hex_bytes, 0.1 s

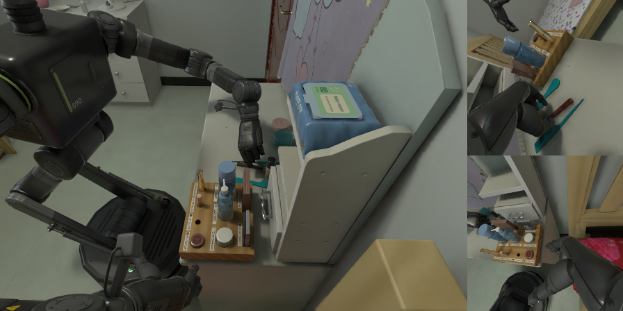R -127 475 188, -27 62 74, 86 49 -10, 96, tips 15 -12 123, 21 106 124, 4 106 125, -13 107 122, -28 104 102. L 63 598 578, 30 95 -7, 22 0 98, 17, tips 15 -24 124, 15 -70 126, 7 -43 74, -10 -40 66, -21 -39 60. Base. Camera 639, 0 71 71, 100 0 0

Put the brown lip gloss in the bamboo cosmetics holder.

8008008008008008000008008008008008008008008008008008008008008008008077F2819800800800D27800800800800800800800800800800800800800800800800800800
